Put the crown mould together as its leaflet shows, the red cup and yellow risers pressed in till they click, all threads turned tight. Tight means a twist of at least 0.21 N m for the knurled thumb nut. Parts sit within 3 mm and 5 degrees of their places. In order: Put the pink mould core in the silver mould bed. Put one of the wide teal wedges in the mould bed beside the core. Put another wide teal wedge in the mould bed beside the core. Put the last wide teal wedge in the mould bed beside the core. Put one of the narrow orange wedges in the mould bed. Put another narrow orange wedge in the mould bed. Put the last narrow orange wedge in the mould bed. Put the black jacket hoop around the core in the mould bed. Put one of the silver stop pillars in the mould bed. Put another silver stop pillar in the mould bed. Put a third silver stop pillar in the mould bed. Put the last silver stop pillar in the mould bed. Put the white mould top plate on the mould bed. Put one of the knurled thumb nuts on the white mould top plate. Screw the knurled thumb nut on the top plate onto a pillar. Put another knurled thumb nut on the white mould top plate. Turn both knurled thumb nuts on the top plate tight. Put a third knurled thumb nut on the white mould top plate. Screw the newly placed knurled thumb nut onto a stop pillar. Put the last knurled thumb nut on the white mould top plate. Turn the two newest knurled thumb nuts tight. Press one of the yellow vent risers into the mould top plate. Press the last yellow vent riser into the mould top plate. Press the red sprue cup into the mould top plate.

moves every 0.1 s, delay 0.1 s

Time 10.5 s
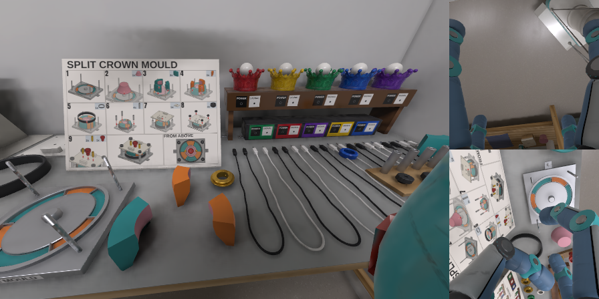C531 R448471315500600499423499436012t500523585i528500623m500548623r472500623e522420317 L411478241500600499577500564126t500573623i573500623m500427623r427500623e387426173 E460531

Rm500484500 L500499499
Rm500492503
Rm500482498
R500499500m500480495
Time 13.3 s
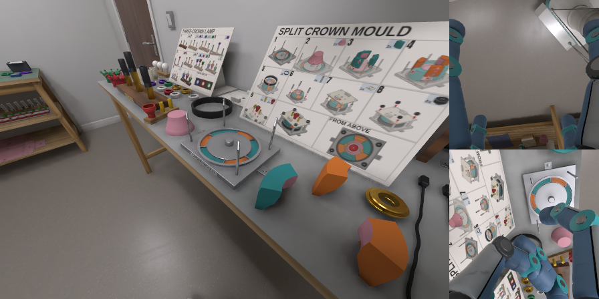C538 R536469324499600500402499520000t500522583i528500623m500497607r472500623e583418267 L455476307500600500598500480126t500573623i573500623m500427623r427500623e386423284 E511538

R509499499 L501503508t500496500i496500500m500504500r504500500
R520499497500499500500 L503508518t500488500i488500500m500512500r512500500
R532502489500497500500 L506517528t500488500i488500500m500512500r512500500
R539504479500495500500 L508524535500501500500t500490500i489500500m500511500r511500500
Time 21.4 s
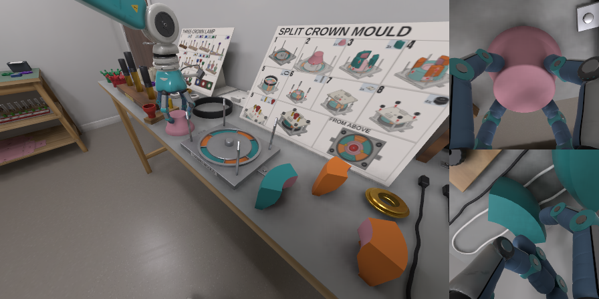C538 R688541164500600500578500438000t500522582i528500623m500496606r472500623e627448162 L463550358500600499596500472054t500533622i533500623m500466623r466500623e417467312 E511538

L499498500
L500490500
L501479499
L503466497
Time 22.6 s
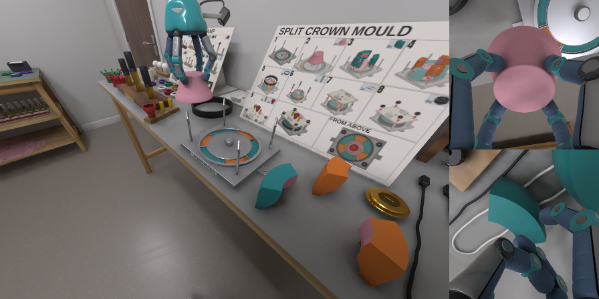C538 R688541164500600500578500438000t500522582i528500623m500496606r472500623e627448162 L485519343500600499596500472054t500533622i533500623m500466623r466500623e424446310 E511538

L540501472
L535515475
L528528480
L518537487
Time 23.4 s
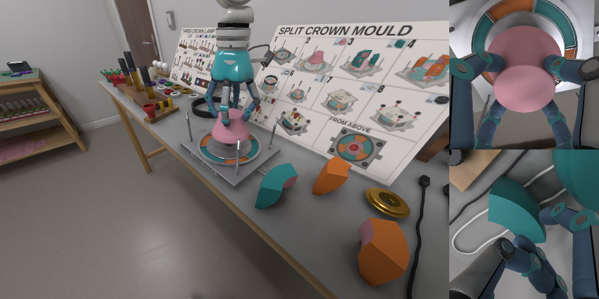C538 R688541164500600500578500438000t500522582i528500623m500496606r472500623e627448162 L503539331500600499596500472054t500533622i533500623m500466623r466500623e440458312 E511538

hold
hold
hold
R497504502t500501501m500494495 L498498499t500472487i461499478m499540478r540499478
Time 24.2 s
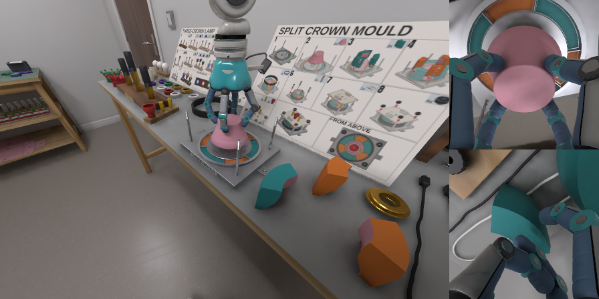C538 R687545166500600500578500438000t500522582i528500623m500496606r472500623e624457155 L502541330501600499596499472054t500534623i534500623m500466623r466500623e439458312 E511538

Rt500501500m500494495e495515493 L500504499t500481493i471499488m499529488r529499488
R500500500 L500505500i472499488m499529488r529499488
Rt500501501 L500505500i473499489m499528489r528499489
L500504499
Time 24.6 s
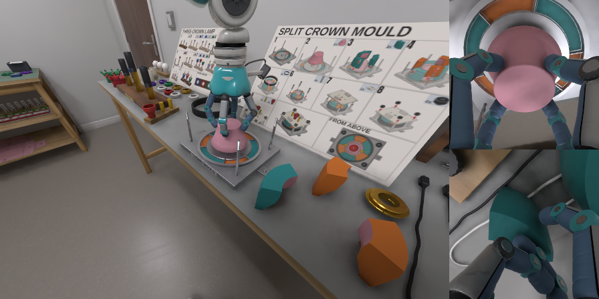C538 R687547165500600500578500437000t500522582i528500623m500496606r472500623e623461154 L502544330501600499596499472055t500534623i534500623m500466623r465500623e439460312 E511538

Rt500501502 L500503499t500482494i473499489m499528489r528499489
Rt500501503 L500502500i473499490m499527489r528499489
Li473499490m499527489r528499489
Li474499490m499527490r527499489
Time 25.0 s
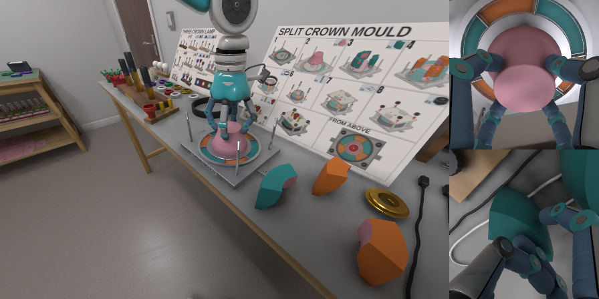C538 R687547165500600500578500437000t500522582i528500623m500496606r472500623e623461154 L502546330501600499596499472055t500534623i534500623m500466623r465500623e440461312 E511538

Rt500501501 L499499499i473499490m499527490r527499489
Rt500501500 Li473499490m499527490r527499489
Li474499490m499527490r527499489
Rt500501501i495500500r505500500 Li474499490m499527490r527499489
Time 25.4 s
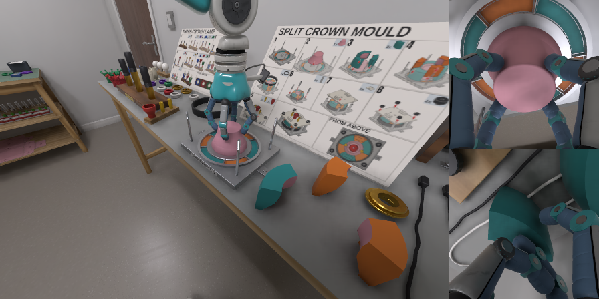C538 R687547165500600500578500437000t500522582i528500623m500495606r472500623e623461154 L502546330500600499596499472055t500534623i534500623m500466623r465500623e440461313 E511538

Ri495500501r505500501 Li474499490m499527490r527499489
Rt500501502i495500501r505500501 Li474499490m499527490r527499489
Rt500501503i494500500r506500500 Li474499490m499527490r527499489
Li474499490m499527490r527499489
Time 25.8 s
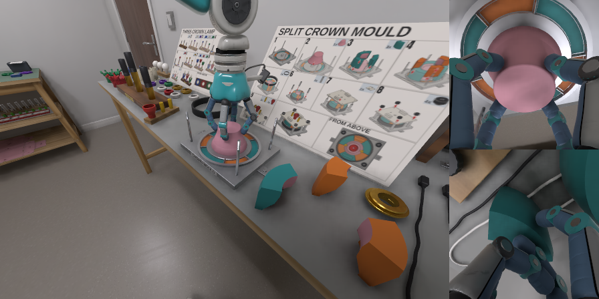C538 R687547165500600500578500437000t500522582i523500624m500495606r477500624e623461154 L502546330500600499596499472055t500534623i534500623m500466623r465500623e440461313 E511538

Li474499490m499527490r527499489
Rt500501501i497500499r503500499 Li474499490m499527490r527499489
Rt500501500i495500499r505500499 Li474499490m499527490r527499489
Ri494500498r507500498 Li474499490m499527490r527499489
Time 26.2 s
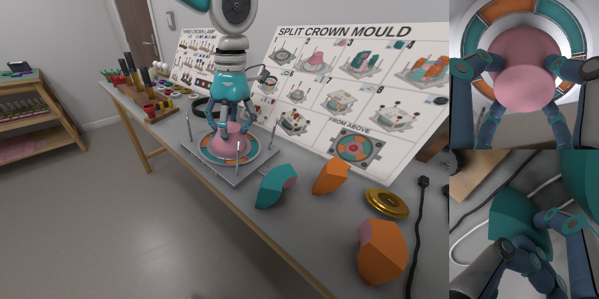C538 R687547165500600500578500437000t500522582i521500624m500495606r478500624e623461154 L502546330500600499596499472055t500534623i534500623m500466623r465500623e440461313 E511538

Ri493500498r508500498 Li474499490m499527490r527499489
Rt500501501i492500497r509500496 Li474499490m499527490r527499489
Rt500501502i491500497 Li474499490m499527490r527499489
Li474499490m499527490r527499489
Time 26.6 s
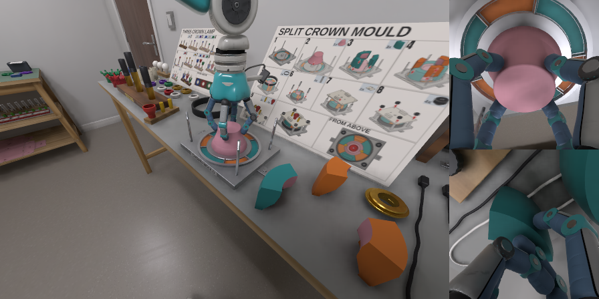C538 R687547165500600500578500437000t500522581i521500624m500495606r480500623e622461154 L502546330500600499596499472055t500534623i534500623m500466623r465500623e440461313 E511538

Li474499490m499527490r527499489
Li474499490m499527490r527499489
Li474499490m499527490r527499489
R500500500500501500500 Li474499490m499527490r527499489
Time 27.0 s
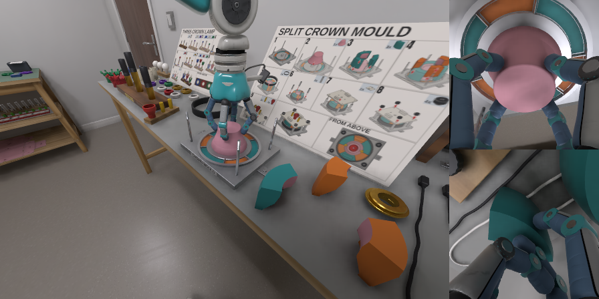C538 R687547165500600500578500437000t500522582i521500624m500495606r480500623e623461154 L502546330500600499596499472055t500534623i534500623m500466623r465500623e440461313 E511538

Li474499490m499527490r527499489
Li474499490m499527490r527499489
Li474499490m499527490r527499489
Li474499490m499527490r527499489
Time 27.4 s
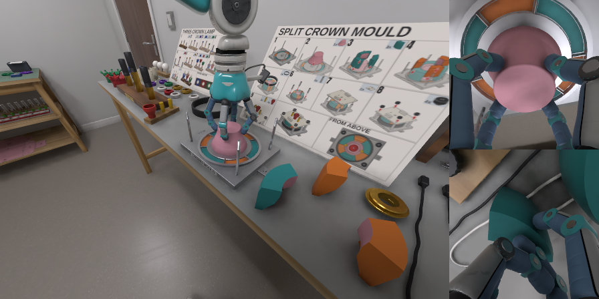C538 R687547165500600500577500437000t500522582i521500624m500495606r479500623e623461154 L502546330500600499596499472055t500534623i534500623m500466623r465500623e440461313 E511538

R500496501 Lt500489497i483499495m499517495r517499495
R502488503e501489503 Lt500498500i497500500m500503500r503500500
R504476508500499500500e504477508 Lt500501500i501500500m500499500r499500500
R505463516500497500500e505468512 L500500500t500502500i502500500m500498500r498500500
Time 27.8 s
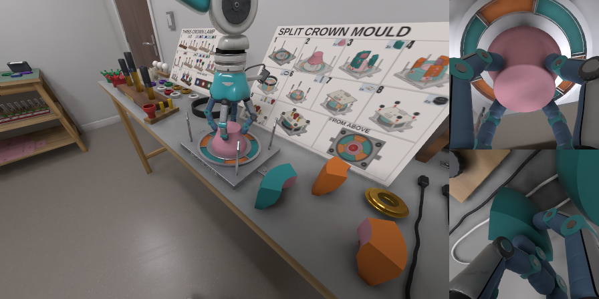C538 R688542167500600500578500437000t500522581i521500624m500495606r479500623e623456156 L502546330500600499596499472058t500536623i535500623m500464623r464500623e439461313 E511538

R504457523500496500500e503465514 L500496500t500503500i503500500m500497500r497500500
R499457530500494500500e499467512 L499487500t500506500i507500500m500494500r494500500
R492459535500491500500 L494477503500497500500t500506500m500494500
R485463538500489500500 L483472510500489500500t500504500
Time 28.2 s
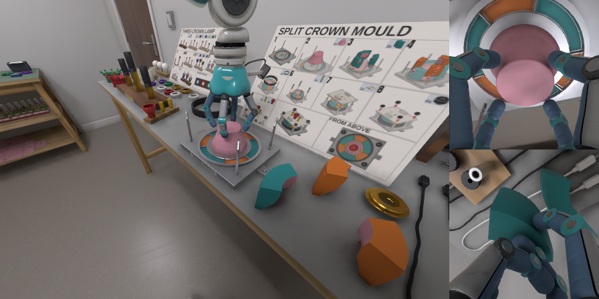C538 R687524180500600500584500445000t500522582i521500624m500495606r479500623e623442160 L501541331500600499596499474068t500541623i541500623m500459623r459500623e438458312 E511538

R481468539500487500500 L471472518500480500500m500498500e478480499
R477473540500484500500 L463478524500474500500
R473477541500482500500 L458483527500470500500
R470480541500482500500 L455486528500468501500
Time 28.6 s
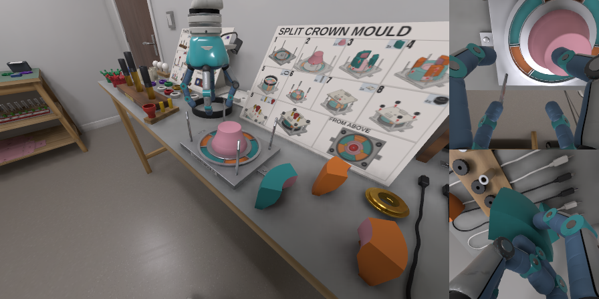C538 R677512198500600500594500466000t500522581i521500624m500495606r479500623e619436159 L486531341501600499599499511071t500542623i543500623m500458623r457500623e426451312 E511538

R468482540501481500500e497498498 L455488528500468501500
R467485540501481500500 L455489528500468500500
R465487540500481500500 L456490527500470500500
R464488539500481501500 L458492526500473501500
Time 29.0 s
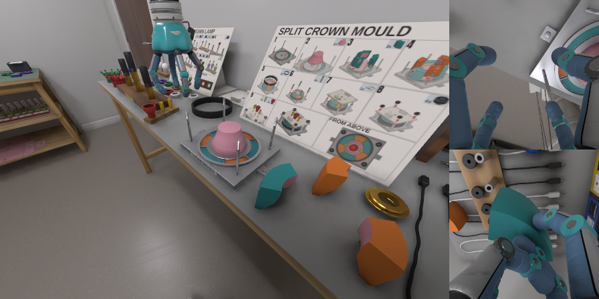C538 R662506216501600500600499495000t500522582i521500624m500495606r479500623e619435159 L467527353501600499583500556071t500542623i543500623m500458623r457500623e414449310 E511538

R463489539500481501500 L463494524500479501500
R463491538500481500500e512505511 L473495517500488500500
R462492537501482500500 L483497510500496500500
R462492537501482501500 L492498504
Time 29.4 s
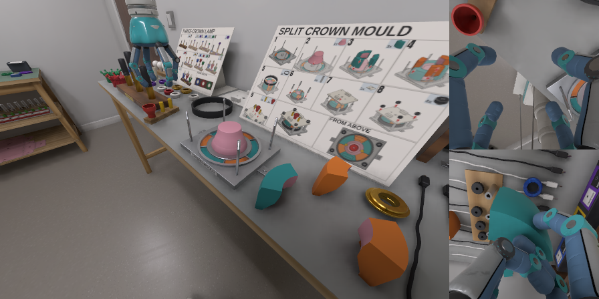C538 R645502233501600500597499524000t500522581i521500624m500495606r479500623e624436164 L454525361500600499570500572071t500542623i543500623m500458623r457500623e410450309 E511538

R461493537500481501500
R460494536500481500500 L500499500
R459494536500481500500
R459495535500481500500
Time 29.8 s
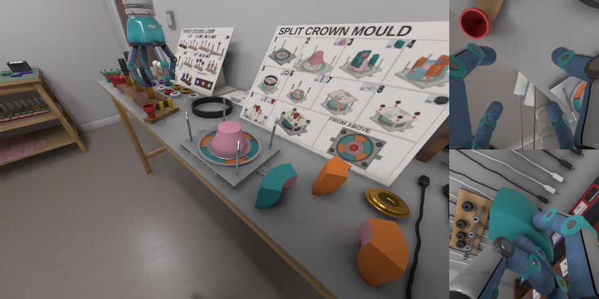C538 R627499250501600500586500551000t500522581i521500624m500495606r479500623e632439177 L454525362500600499570500572071t500542623i543500623m500458623r457500623e410450309 E511538

R459496535500481501500
R459496535501481501500
R458496534501481500500
R457497534500481500500
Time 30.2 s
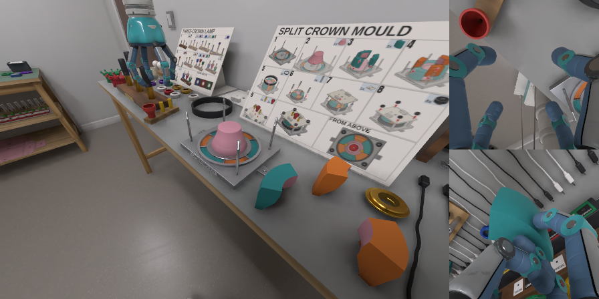C538 R609498265500600500568500574000t500522582i521500624m500495606r479500623e640443199 L454525362500600499570500572071t500542623i543500623m500458623r457500623e410450309 E511538

R457498533500481500500e503509561
R457498533500481500500e497505560
R457498533500482500500
R456499532500481501500
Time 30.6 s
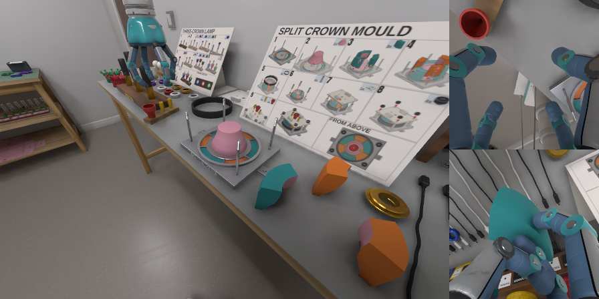C538 R590498280501600499544500590000t500522581i521500624m500495606r479500623e639447227 L454525362500600499570500572071t500542623i543500623m500458623r457500623e410450309 E511538

R456500531501481501500e480504555
R456501530501481500500e475501552
R455501530500481500500
R454502530500481500500
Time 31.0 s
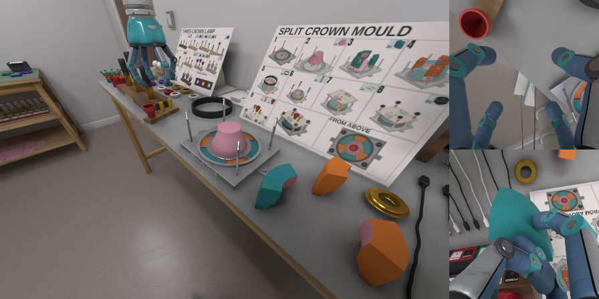C538 R570499294500600499516500599000t500522582i521500624m500495606r479500623e628449251 L454525362500600499570500572071t500542623i543500623m500458623r457500623e410450309 E511538

R454503529501481500500
R454504528501481501500
R454504527500481501500
R453506526500481500500
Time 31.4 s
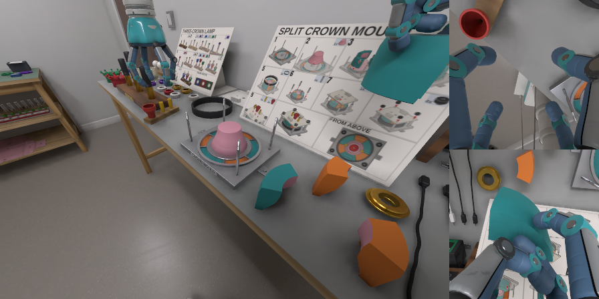C538 R550501307500600499487501599000t500522581i521500624m500495606r479500623e612452269 L454525362500600499570500572071t500542623i543500623m500458623r457500623e410450309 E511538

R453508525501481500500e456504528
R453510524501481500500
R453511522501482500500
R453515519500482500500
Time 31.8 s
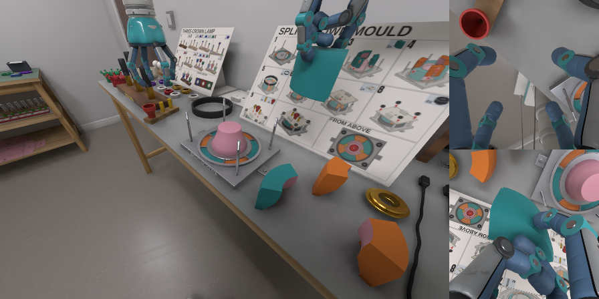C538 R529507318500600500459501591000t500522581i521500624m500495606r479500623e591455281 L454525362500600499570500572071t500542623i543500623m500458623r457500623e410450309 E511538

R453518517501482500500
R454522514501484501500
R456527510501487501500
R460533505500490500500
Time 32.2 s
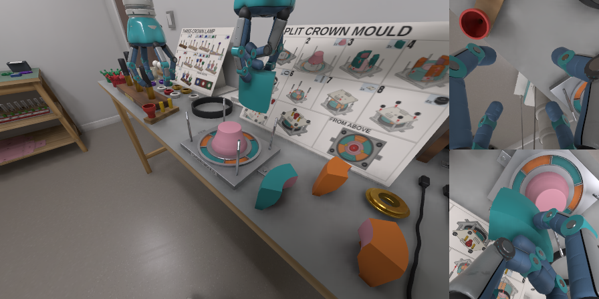C538 R508517324500600500439500579000t500522582i521500624m500495606r479500623e570462285 L454525362500600499570500572071t500542623i543500623m500458623r457500623e410450309 E511538

R465537500500492500500
R471540494501494500500
R478538491501496500500
R486529491
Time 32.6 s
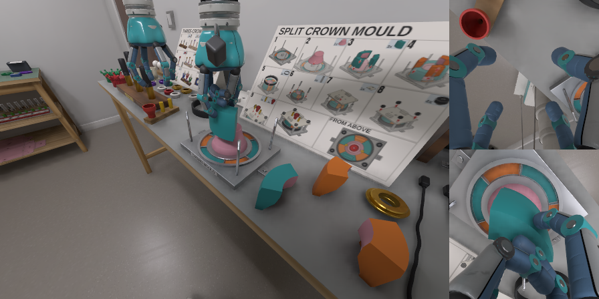C538 R495535323500600500431500573000t500522581i521500624m500495606r479500623e556472285 L454525362500600499570500572071t500542623i543500623m500458623r457500623e410450309 E511538

R493518493
R497507496
hold
hold
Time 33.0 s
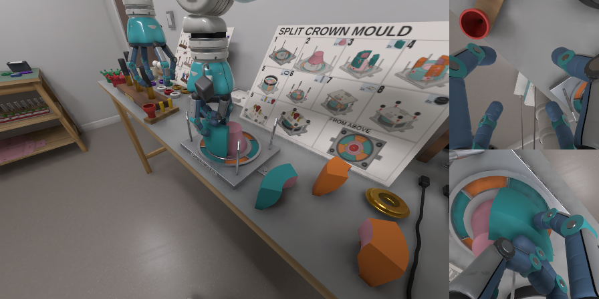C538 R493540322500600500431500572000t500522582i521500624m500495606r479500623e555475284 L454525362500600499570500572071t500542623i543500623m500458623r457500623e410450309 E511538

hold
hold
hold
R500497498
hold
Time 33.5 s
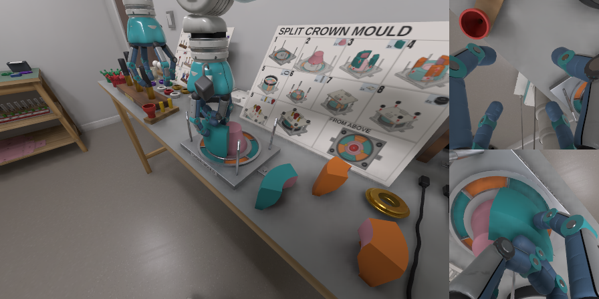C538 R493540321500600500431500572000t500522581i521500624m500495606r479500623e555475284 L454525362500600499570501572071t500542623i543500623m500458623r457500623e410450309 E511538

hold
hold
Lt500488500i492500500m500494500r508500500
Lt500494503
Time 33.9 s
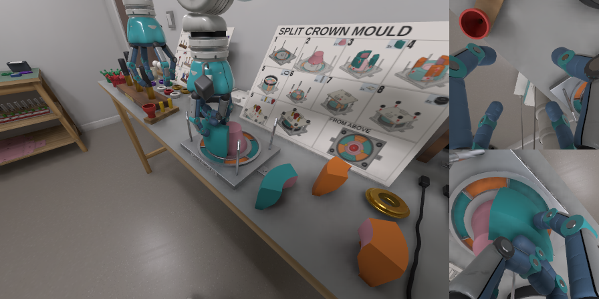C538 R493540321500600500431500572000t500522582i521500624m500495606r479500623e555475284 L454525362500600499570501572070t500540623i542500623m500457623r458500623e410450309 E511538

Lt500491502i492500500m500495500r508500500
Lt500484497i493500500r507500500
Lt500480493i493500500r507500500
Lt500480492i494500500r506500500
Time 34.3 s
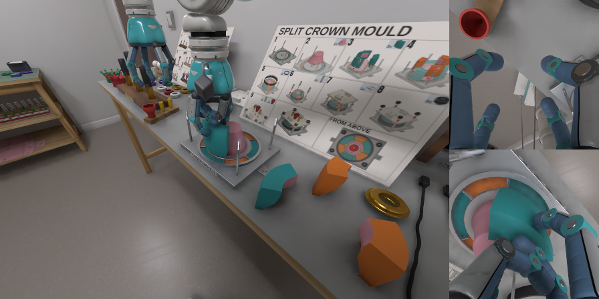C538 R493540321500600500431500573000t500522581i521500624m500495606r479500623e555475284 L454525362500600499570501572057t500522622i532500623m500452623r468500623e410450309 E511538

Lt500483492
Lt500486493
Lt500487493
Lt500489493
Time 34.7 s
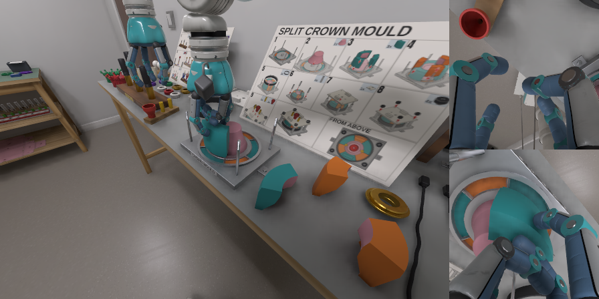C538 R493540321500600500431500573000t500522581i521500624m500495605r479500623e555475284 L454525362500600499570500572038t500503613i529500623m500452623r471500623e410450309 E511538

Lt500489493
Lt500490493
R500498499500499501500 Lt500491493
R497499497499499502500 Lt500490489
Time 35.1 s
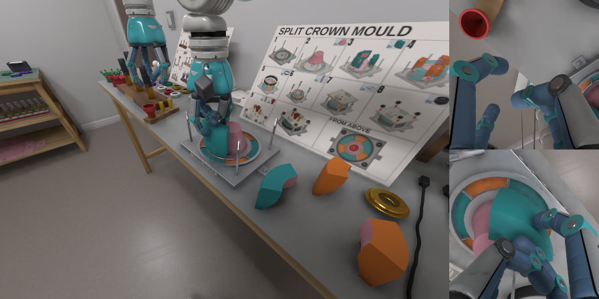C538 R493540321500600500431500572000t500522582i521500624m500495606r479500623e555475284 L454525362500600499570500572025t500490605i529500623m500452623r471500623e410450309 E511538

R495500496497499503500 Lt500490488
R496501497 Lt500490488
R498501498499500501500 Lt500493490
R499501498 Lt500496493
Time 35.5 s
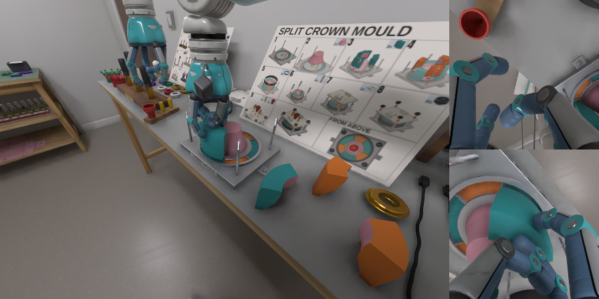C538 R492541320497600497430500572000t500522581i521500624m500495605r479500623e555476284 L454525362500600499570500572013t500479591i529500623m500452623r471500623e410450309 E511538

R500502499 Lt500498496
R500503499 Lt500499497
R500503499 Lt500500497
R500502499 Lt500500497
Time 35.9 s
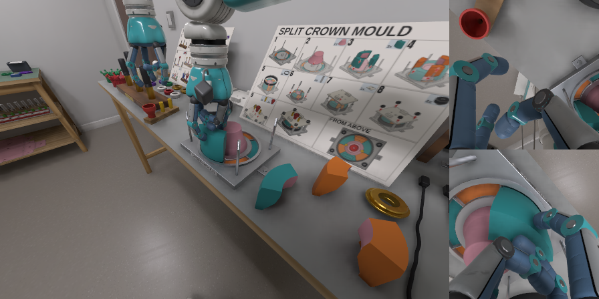C538 R492543320497600497430500572000t500522581i521500624m500495605r479500623e555477284 L454525362500600499570500572011t500477586i529500623m500452623r471500623e410450309 E511538

R500502499
hold
Rt500501500i499500499
Rt500501501i498500498
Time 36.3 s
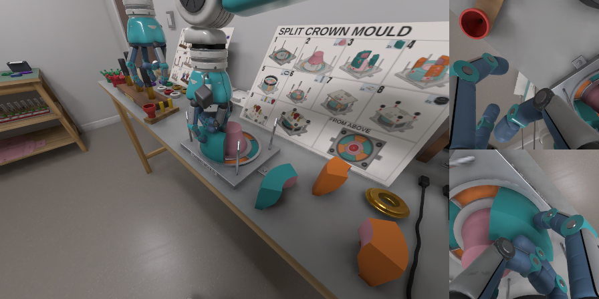C538 R492543320497600497430500572000t500522581i522500624m500495605r480500623e555478284 L454525362500600499570500572011t500477584i529500623m500452623r471500623e410450309 E511538

Lt500499501
Rt500501502i494500498r506500498
Ri491500497
Rt500501503i504500499r496500499
Rr496500499
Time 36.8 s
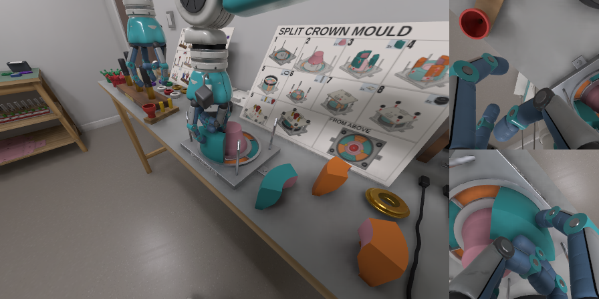C538 R492543320497600497430500572000t500522581i523500624m500495605r481500623e555478284 L454525362500600499570500572010t500476585i529500623m500452623r471500623e410450309 E511538

Rr496500499
Rt500501501i506500500r495500499
Rt500501500i503500501r494500500
Ri501500501r492500501
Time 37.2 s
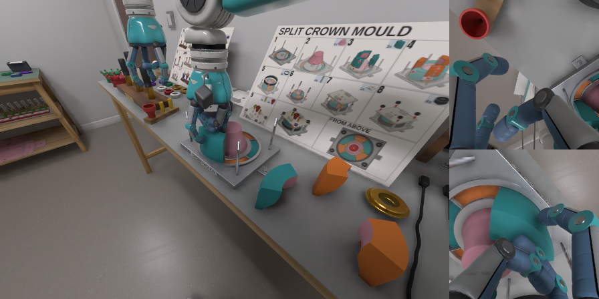C538 R492543320497600497430500572000t500522581i529500623m500495606r478500620e555477284 L454525362500600499570500572010t500476585i529500623m500452623r471500623e410450309 E511538

Rt500501501r491500503
hold
Rt500501502r494500502
Rr496500502
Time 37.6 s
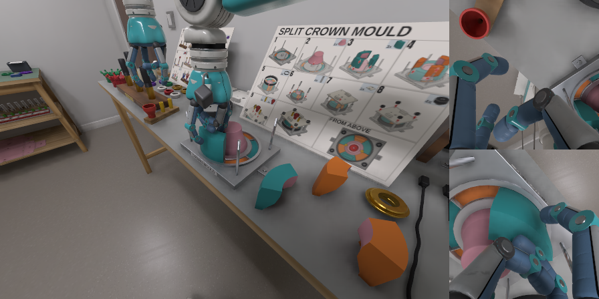C538 R492543320497600497430500572000t500522581i529500624m500495605r475500621e555477284 L454525362500600499570500572010t500476585i529500623m500452623r471500623e410450309 E511538

Rt500501503r497500502
Rt500501504r498500502
Rt500501503r499500502
Rt500501501r498500502 Lm500509500
Rr497500502 Lm500504502
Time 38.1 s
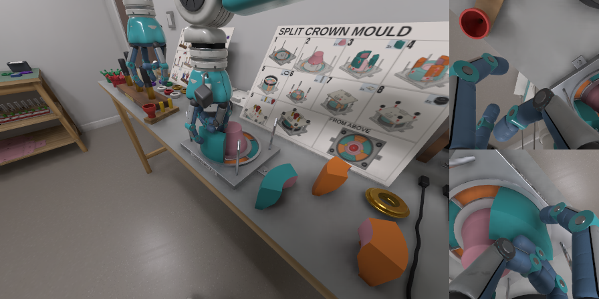C538 R492543320497600497430500572000t500522582i529500624m500496606r477500622e555477284 L454525362500600499570500572010t500476585i529500623m500452623r471500623e410450309 E511538

Rr495500502 Lm500511499
Rr493500502 Lm500511499
Rr492500501 Lm500511499
Rt500501502 Lm500510498
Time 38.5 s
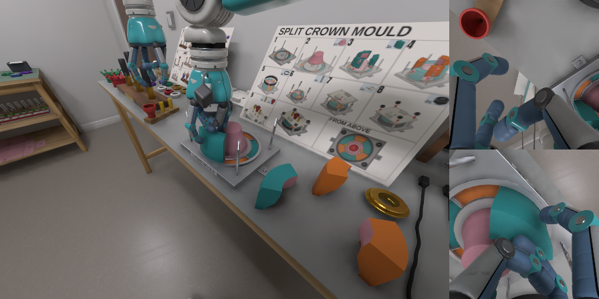C538 R492543320497600497430500572000t500522581i529500624m500495606r477500622e555477284 L454525362500600499570500572000t500476585i529500623m500464623r471500623e410450309 E511538

Lm500510498
Rt500501503r492500501 Lm500510497
Rt500501504 Lm500510497
Rt500501503r492500502 Lm500510497
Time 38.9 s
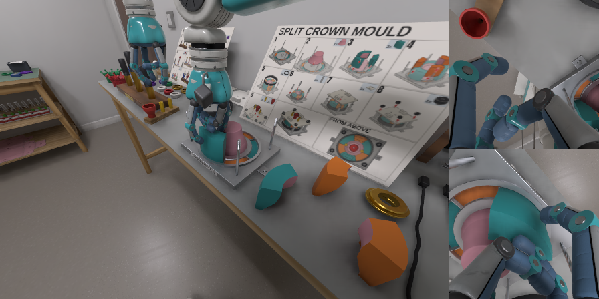C538 R492543320497600497430500572000t500522581i529500624m500495606r476500622e555477284 L454525362500600499570500572000t500476585i529500623m500475621r471500623e410450309 E511538

Rt500501501 Lm500509496
Rr493500502 Lm500509496
Rr494500502 Lm500509495
R501496501r495500502 L504498495m500509495
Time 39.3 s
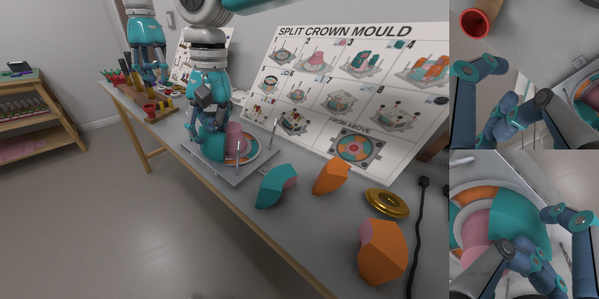C538 R492543320497600497430500572000t500522581i529500624m500496606r475500622e555477284 L454525362500600499570500572000t500476585i529500623m500485617r471500623e410450309 E511538

R501489501r496500502 L511498489m500508495
R505483502t500501502r497500502 L520498480m500508495e505490499
R512480504r501500501 L529499470m500507496
R524480503500502500500t500501503i501500500r503500500 L534499464m500506497
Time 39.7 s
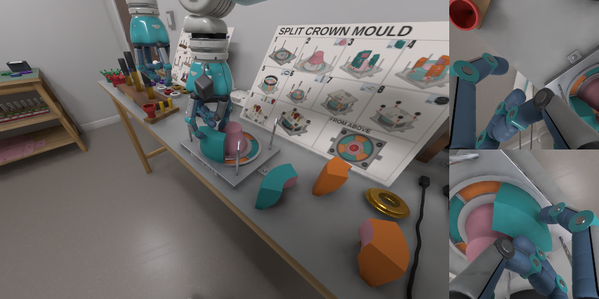C538 R493538321497600497430500572000t500522581i529500624m500495606r472500624e557474285 L460525355500600499570500572000t500476585i529500623m500494611r471500623e412446308 E511538

R537481498500505500500t500501504 L537499462m500506497
R547484491500509500500i501500499 L539499461m500506497
R551488484500512500500 L539499461m500506497
R550491479500515501500t500501502 L537499461m500506496
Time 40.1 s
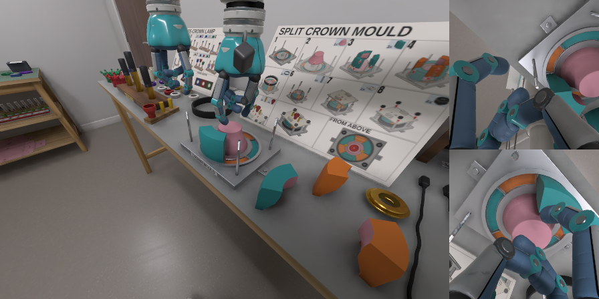C538 R511531320496600498438500578000t500522582i529500624m500496606r474500624e579469284 L476525339500600500570501572000t500477585i529500623m500497610r471500623e419443309 E511538

R549493477499518501500t500500501 L536500461m500506496
R549494476499521500500 L538500461m500506496
R549496475499523500500t500501502 L538501461t500500501m500506496e533494499
R548497474500524500500 L538502461m500506496e535496498
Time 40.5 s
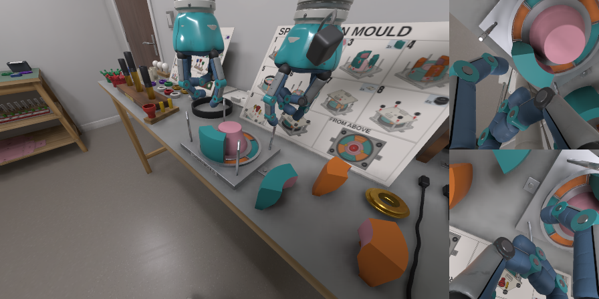C538 R533529310495600499463499593000t500522581i530500623m500495605r474500624e603467276 L493526322500600500570501572000t500477584i529500623m500499609r471500623e432440309 E511538

R547497473500524500500t500501503m500494496 L537503461m500506496e536499497
R547497472499525500500t500501504 L537505461m500506496e538500495
R548499471499525500500t500501503 L537508461e540503493
R547499471499524500500t500501501m500494495 L534513464m500506496e538508493
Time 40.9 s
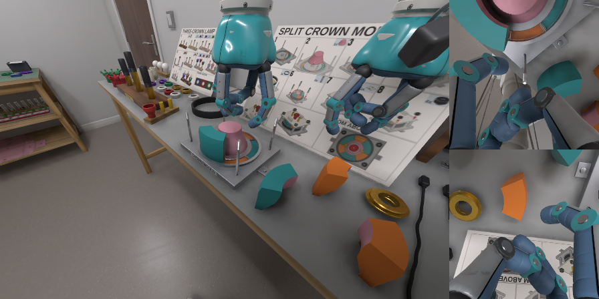C538 R554528299494600500500500600000t500522582i530500623m500495606r474500624e623465261 L509529305499600500570501572000t500477584i529500623m500499609r471500623e449440307 E511538

R546499471499524500500 L530520468e536513493
R545499471499524500500 L522523476e530516494
R546500471499525500500 L512523487m500506496e518515497
R546500470499525500500 L504515495
